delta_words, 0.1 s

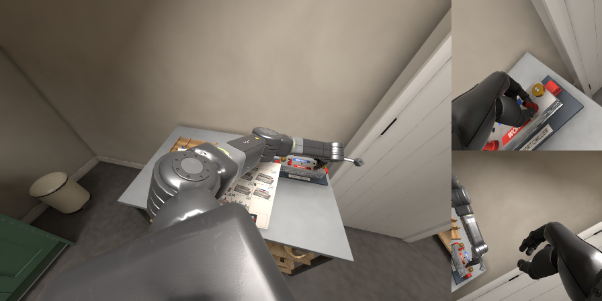R 461 119 79, 14 74 65, -40 -56 72, 14, tips 15 32 124, 24 61 126, 6 62 125, -10 40 66, -21 39 60. L 474 605 503, 0 100 4, -45 3 -89, 0, tips 15 -36 124, 17 -57 125, 7 -45 63, -10 -43 56, -22 -42 51. Base. Head 67 44. Camera 702, 0 70 71, 100 0 0

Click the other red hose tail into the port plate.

R right 0 tipaway 0t500500500r500500500l500500500 L left 2 down 14 near 1 tipaway 0t503483494i502515494m500500500r500501500l501501500 B500500500
